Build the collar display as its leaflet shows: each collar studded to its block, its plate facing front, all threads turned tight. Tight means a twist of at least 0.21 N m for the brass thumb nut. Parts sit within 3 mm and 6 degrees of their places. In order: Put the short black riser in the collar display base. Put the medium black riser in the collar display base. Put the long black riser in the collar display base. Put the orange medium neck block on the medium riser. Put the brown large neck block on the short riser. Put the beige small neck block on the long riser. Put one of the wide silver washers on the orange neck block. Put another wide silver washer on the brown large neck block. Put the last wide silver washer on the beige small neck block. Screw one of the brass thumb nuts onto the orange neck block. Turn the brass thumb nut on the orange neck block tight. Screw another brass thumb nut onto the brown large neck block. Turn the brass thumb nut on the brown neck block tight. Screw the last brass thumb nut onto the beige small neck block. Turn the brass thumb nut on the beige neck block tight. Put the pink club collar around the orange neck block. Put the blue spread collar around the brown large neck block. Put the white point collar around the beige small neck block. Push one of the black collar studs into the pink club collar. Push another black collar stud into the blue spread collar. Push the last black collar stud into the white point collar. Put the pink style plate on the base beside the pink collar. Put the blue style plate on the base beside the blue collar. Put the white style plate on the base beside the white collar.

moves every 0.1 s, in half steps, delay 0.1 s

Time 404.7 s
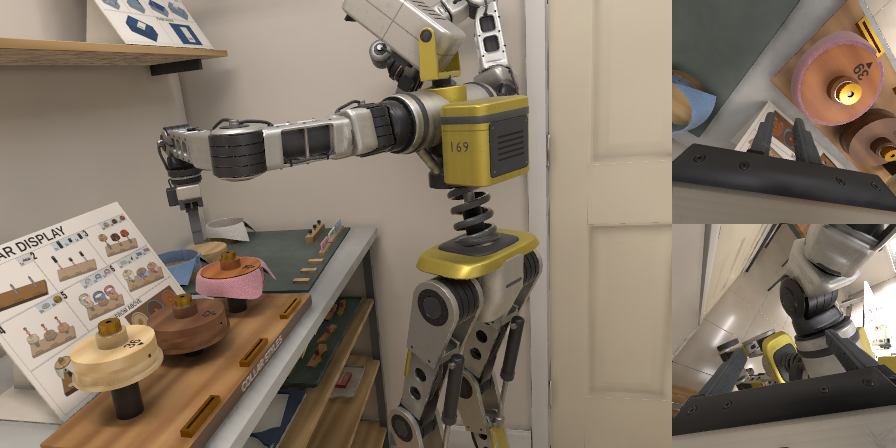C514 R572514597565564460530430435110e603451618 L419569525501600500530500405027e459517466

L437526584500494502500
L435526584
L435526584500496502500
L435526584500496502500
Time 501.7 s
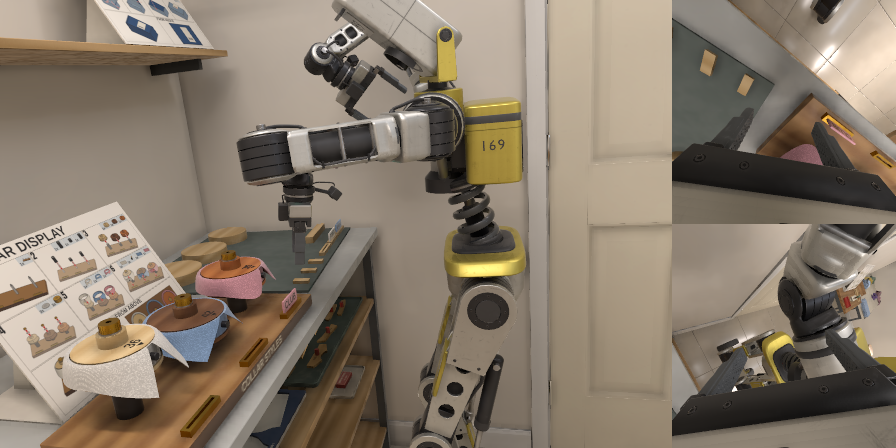C514 R537514588576564507562430466110e550452624 L472586531486599498515500401082e473519461

B500500472
B500500462
L500500502 B500500452
B500500443
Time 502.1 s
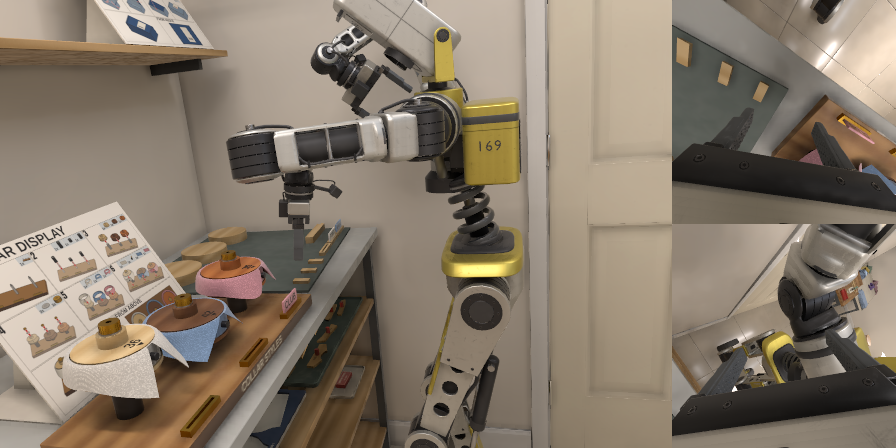C514 R542514591576564500559430460110e557452625 L472586540486599499505500400082e468519468

B500500436
R502500502 B500500430
B500500426
B500500424
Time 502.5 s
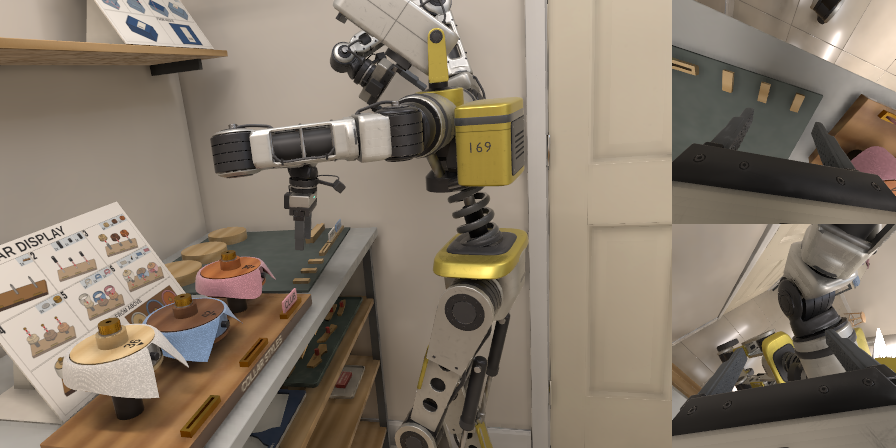C514 R553514595575564484550430449110e573452626 L474586559486599502485500401082e456519489

B500500424
B500500425
B500500427
B500500432
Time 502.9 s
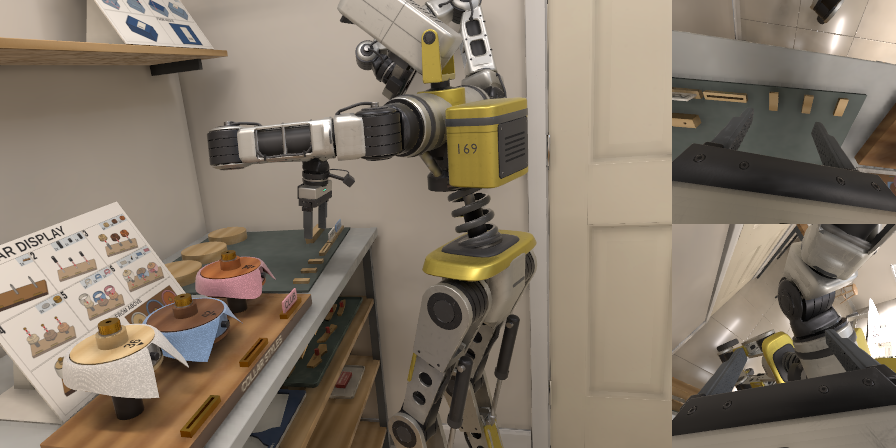C514 R567514597569564467536430439110e593452622 L481586580487599505462500407082e447519517

B500500438
L500500500 B500500446
B500500455
B500500465
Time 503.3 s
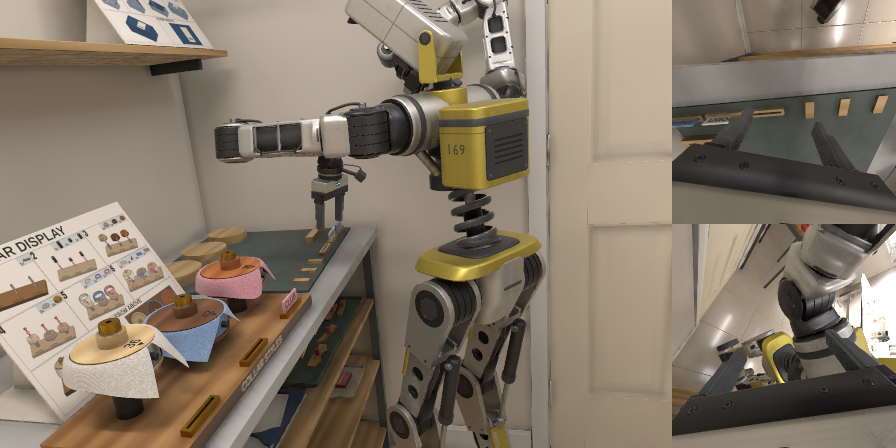C514 R577514597562564455525430433110e609452615 L490586595488599507446500416082e445519540

R498500500 B500500476
B500500488
L498500498
hold
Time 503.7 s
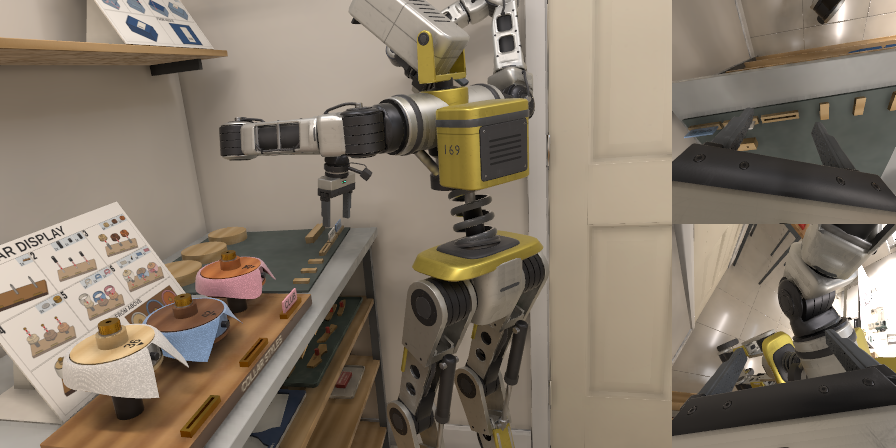C514 R581514596559565451520430432110e615452612 L494586600489599508441500419082e446519550

hold
R500500500
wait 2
L499500522500496500500
L499500548500490500500
